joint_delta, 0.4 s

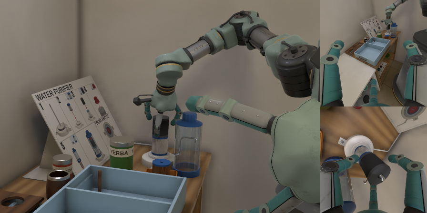R joints 57 119 -84 114 -138 87 -70, 123 -710 143, -17 -44 -88, -60 -66 45, 79, tips 0 -47 146, 41 24 146, -42 23 146. L joints 57 34 -27 100 -90 95 -138, 468 70 355, -13 -95 -28, -94 3 34, 142, tips 0 82 147, 71 -41 147, -71 -41 147. Torso joints 416. Base. Camera 781 390 498, -50 -84 -22, -86 50 4

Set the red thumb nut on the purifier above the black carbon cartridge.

R473536593501543552450482t500512501i490494500m511494500 B500500500
